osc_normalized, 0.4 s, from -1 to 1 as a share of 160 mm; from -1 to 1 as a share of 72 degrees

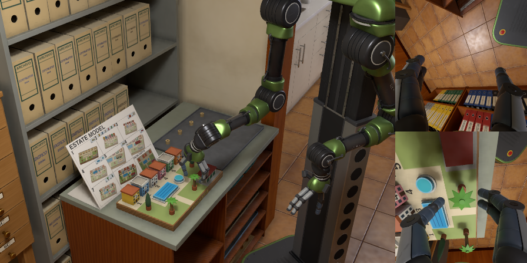R 464 -217 884, 0 0 -100, -50 86 0, 62, tips 0 -40 146, 12 39 147, -12 39 147. L 235 216 923, 43 0 -90, -90 1 -43, 126, tips 0 75 145, 12 -74 147, -12 -74 147. Base. Camera 1261 1211 2095, -42 -74 -52, -87 49 0

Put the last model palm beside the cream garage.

[-0.284, -0.010, 0.406, 0.000, 0.000, 0.000, 0.01, 0.000, 0.000, 0.000, 0.000, 0.000, 0.000, 0.000, 0.000, 0.000, 0.000, 0.000, 0.000, 0.000, 0.000, 0.000, -1.00, 0.000, 0.000, 0.000, 0.000, 0.000, 0.000, 0.000, 0.000, 0.000, 0.000, 0.000, 0.000]
